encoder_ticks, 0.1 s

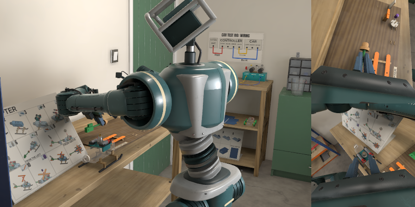R joints 76 26 -72 129 -112 67 26, 339 78 1059, 19 68 -71, 97 -25 2, 29. L joints 81 11 -89 61 -77 55 -36, 587 -63 937, 11 -57 -81, -98 -21 1, 6. Torso joints 407. Base. Camera -645 951 1423, 64 -73 -24, -75 -66 2
2913,2346,1231,3513,770,2806,2339,29,2967,2177,1039,2737,1169,2673,1640,6,407,0,0,2048

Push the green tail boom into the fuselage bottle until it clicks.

2904,2357,1228,3510,776,2793,2312,12,2985,2179,1025,2742,1187,2671,1644,0,407,0,0,2048
